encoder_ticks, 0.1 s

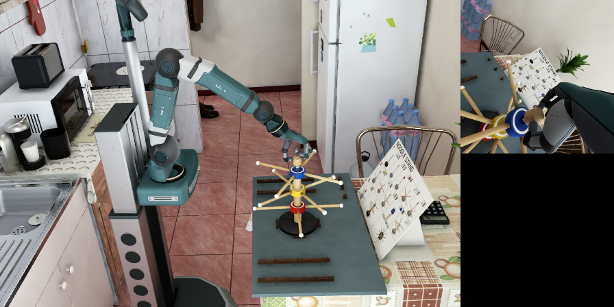R joints 1 5 122 15 -16, 550 -5 305, 4 -17 -98, 98 21 0, 15, tips 18 26 107, 18 66 108, 6 45 66. Torso joints 637. Base. Camera 531 -1474 1192, -13 86 -50, 99 11 -8
2062,2109,3433,2214,1860,15,18,26,107,18,66,108,6,45,66,637,0,0,2048

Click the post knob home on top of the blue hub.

2063,2119,3441,2200,1867,11,18,27,106,18,62,106,6,44,66,637,0,0,2048
